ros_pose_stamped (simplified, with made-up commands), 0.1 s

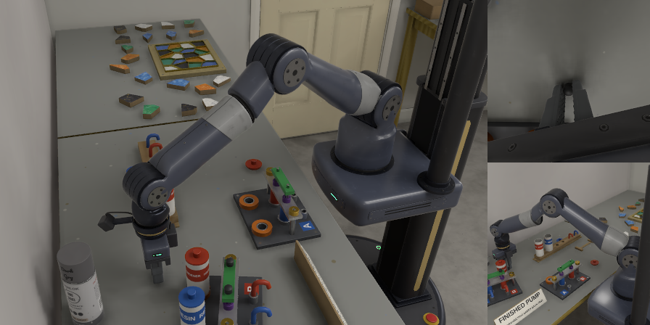R 638 224 16, 0 0 -100, 0 -100 0, 14. Base. Camera 702 975 808, -25 -78 -57, -96 30 2
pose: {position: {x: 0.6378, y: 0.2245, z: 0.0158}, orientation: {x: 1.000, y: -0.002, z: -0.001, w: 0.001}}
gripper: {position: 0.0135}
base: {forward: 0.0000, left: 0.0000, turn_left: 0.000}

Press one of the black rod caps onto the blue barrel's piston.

pose: {position: {x: 0.6379, y: 0.2245, z: 0.0156}, orientation: {x: 1.000, y: -0.002, z: -0.001, w: 0.001}}
gripper: {position: 0.0069}
base: {forward: 0.0001, left: 0.0000, turn_left: 0.000}
